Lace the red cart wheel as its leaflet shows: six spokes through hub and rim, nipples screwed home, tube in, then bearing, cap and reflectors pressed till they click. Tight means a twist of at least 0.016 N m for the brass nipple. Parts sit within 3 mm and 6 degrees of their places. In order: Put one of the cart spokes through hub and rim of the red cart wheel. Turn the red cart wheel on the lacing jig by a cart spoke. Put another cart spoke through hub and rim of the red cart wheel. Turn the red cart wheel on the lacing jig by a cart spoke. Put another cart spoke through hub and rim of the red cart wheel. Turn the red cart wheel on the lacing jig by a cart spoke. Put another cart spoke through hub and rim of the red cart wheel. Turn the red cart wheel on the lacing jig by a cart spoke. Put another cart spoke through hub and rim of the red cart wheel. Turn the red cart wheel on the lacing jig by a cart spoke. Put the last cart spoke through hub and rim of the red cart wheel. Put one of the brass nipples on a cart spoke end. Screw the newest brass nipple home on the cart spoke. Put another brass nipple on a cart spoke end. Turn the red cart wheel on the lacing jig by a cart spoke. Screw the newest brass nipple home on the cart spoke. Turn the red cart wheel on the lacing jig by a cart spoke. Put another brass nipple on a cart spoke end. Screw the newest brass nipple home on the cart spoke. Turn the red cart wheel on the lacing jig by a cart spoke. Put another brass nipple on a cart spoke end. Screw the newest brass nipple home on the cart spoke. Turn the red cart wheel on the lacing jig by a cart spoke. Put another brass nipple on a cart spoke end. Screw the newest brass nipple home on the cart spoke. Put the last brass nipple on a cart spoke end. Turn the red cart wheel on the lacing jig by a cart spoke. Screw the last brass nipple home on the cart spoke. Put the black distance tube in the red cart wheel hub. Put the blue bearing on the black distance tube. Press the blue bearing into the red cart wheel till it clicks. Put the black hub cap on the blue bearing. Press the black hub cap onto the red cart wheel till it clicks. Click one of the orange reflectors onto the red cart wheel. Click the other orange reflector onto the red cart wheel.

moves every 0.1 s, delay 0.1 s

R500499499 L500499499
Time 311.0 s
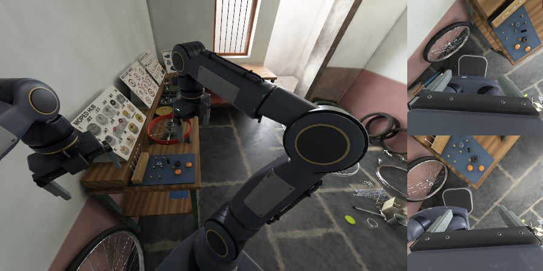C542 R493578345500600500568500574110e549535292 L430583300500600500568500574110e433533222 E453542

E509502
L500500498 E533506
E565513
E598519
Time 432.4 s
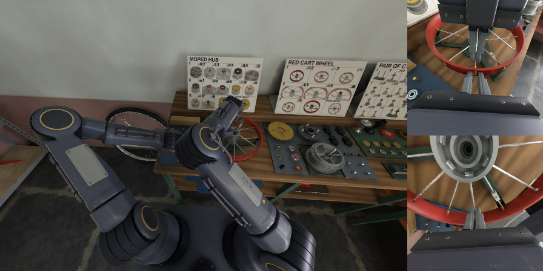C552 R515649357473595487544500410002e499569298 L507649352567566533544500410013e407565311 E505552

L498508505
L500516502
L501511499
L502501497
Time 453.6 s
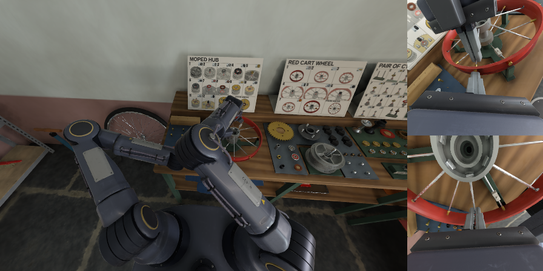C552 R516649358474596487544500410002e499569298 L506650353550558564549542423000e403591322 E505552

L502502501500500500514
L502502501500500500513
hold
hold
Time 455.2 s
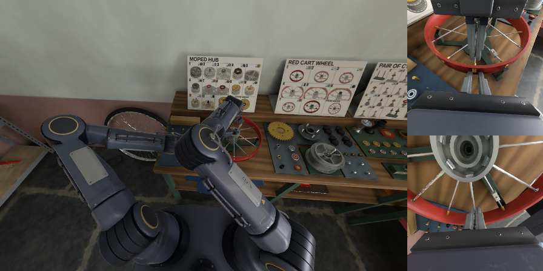C552 R515648357473595487544500410002e499569297 L507653352566567534544501410013e402575314 E505552

L500482500499500499500
L501486503
L498502505
L499515503
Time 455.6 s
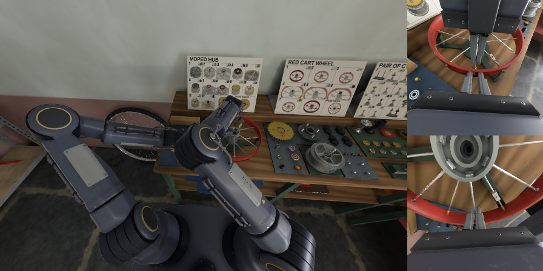C552 R515649357474596487544500410002e499569298 L506649353567566533544500410013e406566311 E505552

L501516499
L503508495
L504496493
L502485495
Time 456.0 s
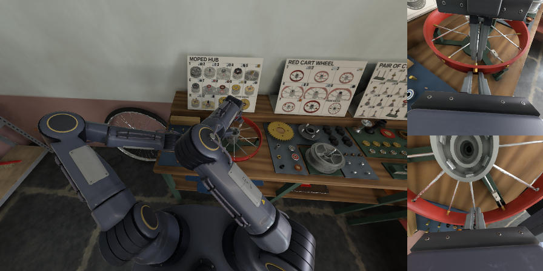C552 R515648357473595487544500410002e499569297 L507652352567567533545500411014e403575314 E505552

L500483499
L501486503
L499501504
L499514503
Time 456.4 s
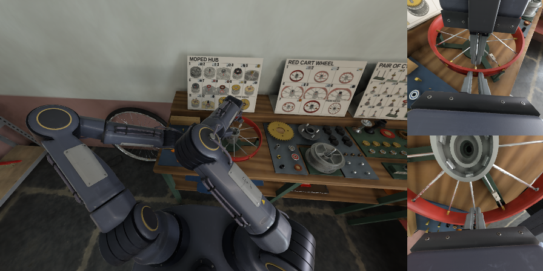C552 R515649357474596487544500410002e499569297 L506650354567566533544500410013e406567312 E505552

L500513500
L501501497
L501494495
hold
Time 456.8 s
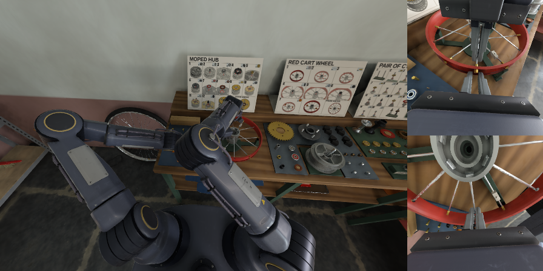C552 R515649357474596487544500410002e499569297 L507651353567566533544500410013e404572313 E505552

L501498499
hold
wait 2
L501499499500500500497
L501499499500500500497
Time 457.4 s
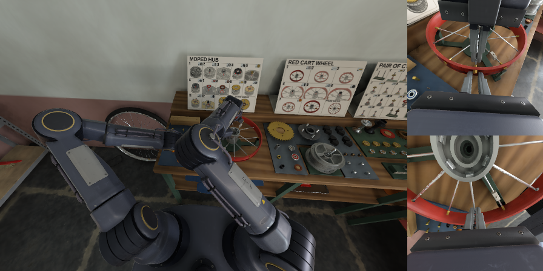C552 R515649357474596487544500410002e499569297 L507651353567566533544500410013e404571313 E505552

L501499499500500500506
L501500499500500500506
L501500498500500500506
L501499498500500500506
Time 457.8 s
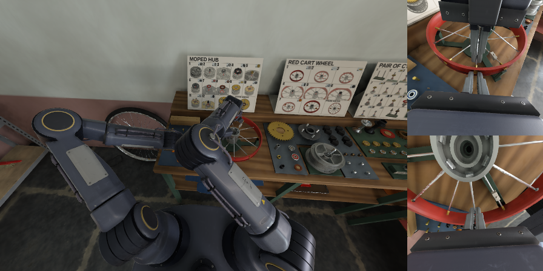C552 R515649357474596487544500410002e499569297 L507651353567566533544500410009e404571313 E505552

hold
hold
L501500498501501500500
L500501498507499504500
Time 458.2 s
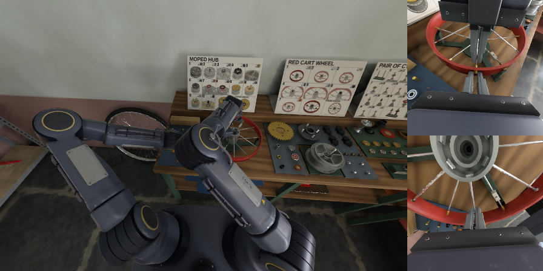C552 R515649357474596487544500410002e499569297 L507651353567566533544500410009e404571313 E505552

L500501498513497507500
L500500499516496507500
L500500499518496508500
L500499500518495509500
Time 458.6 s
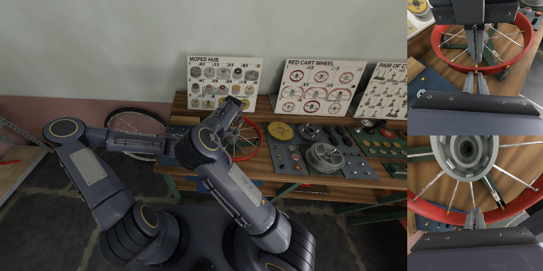C552 R515649357474596487545499410002e499569297 L507651353559564549548521415009e400587318 E505552

L500499500516496508500
L501499499510498505500
L501499499
L501499499501500500500
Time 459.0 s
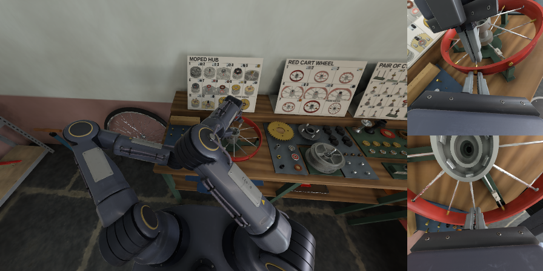C552 R515649357474596487544500410002e499569297 L506651353550559563549541423009e403591322 E505552

hold
hold
L501500499500500500515
L501500499500500500509
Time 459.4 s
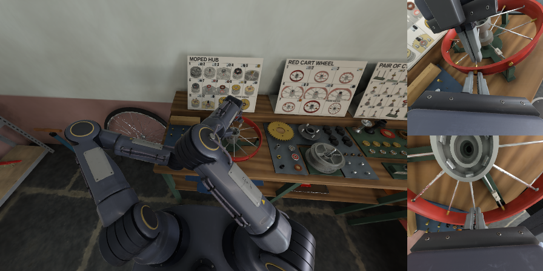C552 R515649357474596487544500410002e499569297 L506651353550558564549541423009e403592322 E505552

hold
hold
hold
hold
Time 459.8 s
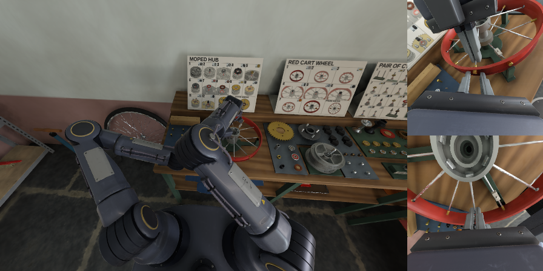C552 R515649357474596487544500410002e499569297 L507651353550559564549541423018e403592322 E505552

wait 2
R499500498499500500500 L499498499
R500500498493502497500e500510508 L490496496497498498500
R500500498487503495500 L482494494494496496500
R500500497484504493500 L484491500486492490500
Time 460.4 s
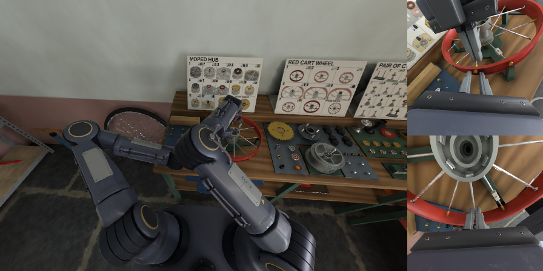C552 R516649357478595478541489410002e499572300 L502649352550560562552536423018e399589318 E505552

R500500497485504494500 L491489508479487485500
R500500498490502496500 L493488512476485482500
R500500498496501499515 L493487512475484482500
R500500498499500500514 L494487512475484482500
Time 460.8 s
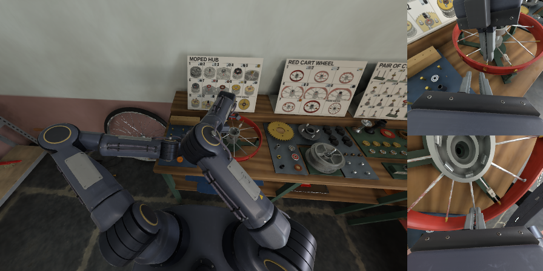C552 R516649357484592465537473411002e501576305 L498645357554566552572495431018e394584310 E505552

L495486513475484482500
L494487513475485482500
R501496500 L494487512475485482500
R504482508501503501500 L494489512475484482500
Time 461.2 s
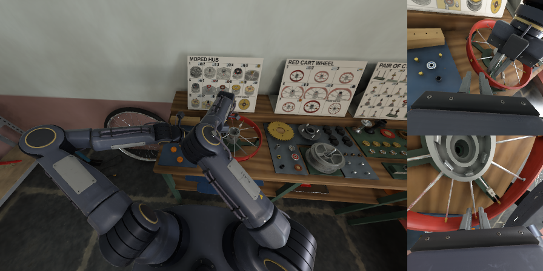C552 R515649357484592465537473411016e501576305 L496640362560568541579458455018e391582306 E505552

R507469516502507501500e519483506 L495490513475484483500e491524501
R508471522505516500500e519483505 L495492513474484485500e495524504
R506481526507525499500 L495495513473484487500e498519506
R505488527509531499500 L494497514472483489500e502514508
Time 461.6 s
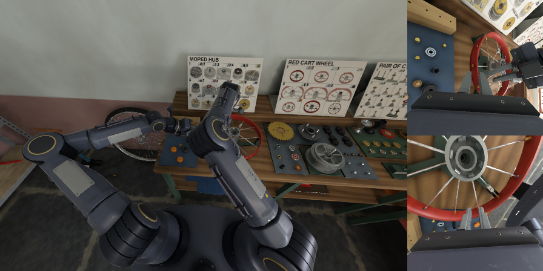C552 R518637366477594476515479403016e508570307 L493636369569566530569428503018e389591307 E505552

R504493525509531499500 L495499514472484490500
R504494525509531499500 L495502514471484491500
R504494525509531498500 L495504514471485493500
R504499525509531498500e490505495 L495506515470485494500
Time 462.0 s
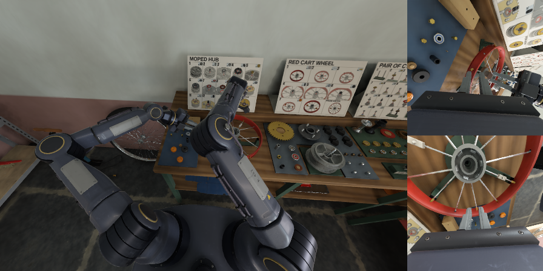C552 R519635376473596498474490404016e507568305 L490636375572567519555429544018e391594311 E505552

R503506523508527499500e488510497 L495506516471485494500
R501517515506517499500e490513501 L495507516470484495500e512510515
R498523506503507499500e493513503 L495507515470485495500
R499516501e497509503 L495506515471485494500
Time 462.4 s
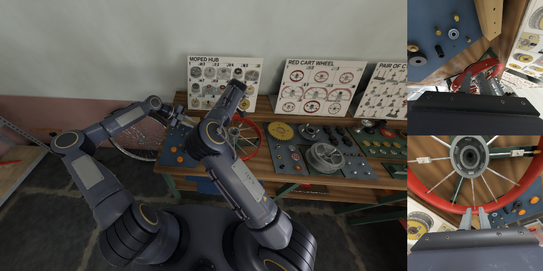C552 R519641385477596516444500417016e503573304 L487640383576565504532459585018e396598317 E505552

R500505499e499504502 L495507516471485494500
R501500498 L498513514473486495500
L501519512476488496500
L506524506486493498500
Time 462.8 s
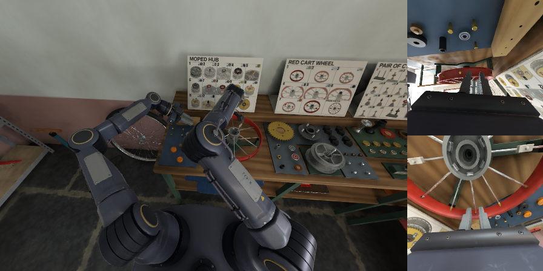C552 R519643385477596516444500417016e502574304 L486646389581558494510496599018e402604323 E505552

L510525501495497499500
L507516499
hold
hold
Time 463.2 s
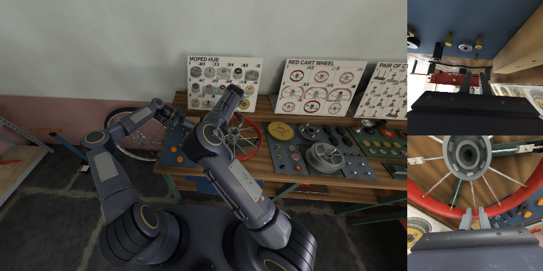C552 R519643385477596516444500417016e502574304 L488653390582557494507501600018e404608325 E505552

hold
R500505500 L501508498
R498511501 L500517498
R497514501500499501500e500506503 L500518499e501514501
